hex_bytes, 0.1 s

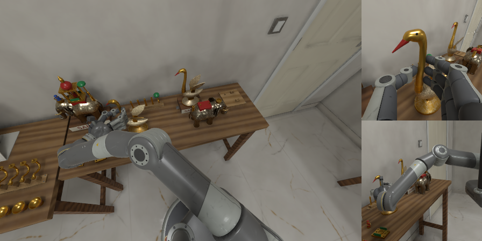R -318 583 439, 46 12 88, 89 2 -46, 15, tips 0 -22 175, 30 16 178, 0 16 178, -30 15 177. Base. Head 43 56. Camera 1562, 0 83 56, 100 0 0

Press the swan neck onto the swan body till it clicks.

800800800800800800DFF8007F3802800800800800800800800800800800800800800800
